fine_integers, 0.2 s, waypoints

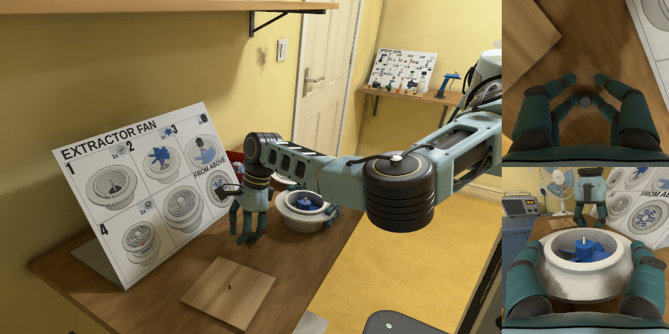R 404 224 43, 38 92 -11, 92 -39 1, 112, tips 20 -68 130, 19 71 129, -19 70 130, -19 -70 129. L 496 396 24, 11 15 -98, 82 -57 0, 23, tips 19 19 131, 19 -20 131, -19 -17 133, -19 17 133. Base. Camera 162 936 520, 45 -77 -45, -85 -52 2
40425,22358,4314,-15885,-10655,-14320,11170,2002,-6826,12968,1857,7050,12880,-1857,6986,12971,-1857,-7013,12930,49596,39620,2375,-27015,-14039,-2598,2286,1870,1926,13102,1857,-1980,13093,-1857,-1689,13263,-1857,1668,13318,0,0,0

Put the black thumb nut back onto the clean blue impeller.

40432,22355,3841,-15952,-10671,-14261,11170,1848,-6774,12994,1857,7053,12875,-1857,7043,12955,-1857,-7003,12938,49366,39056,6270,-25000,-17862,-2182,2274,1870,1920,13105,1857,-1969,13099,-1857,251,12474,-1857,-180,12600,-5,7,1
